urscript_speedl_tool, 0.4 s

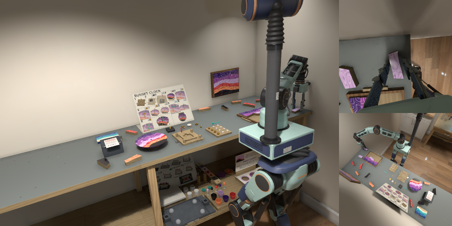R 904 611 1608, 0 100 -1, 55 0 -84, 46. Base. Camera 648, -3 33 94, 99 11 0

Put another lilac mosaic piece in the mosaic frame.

speedl(in_tool([0.000, 0.000, 0.001, 0.01, -0.01, 0.00]), a=5)
rq_move(247)
set_base([0.000, 0.000, 0.000])
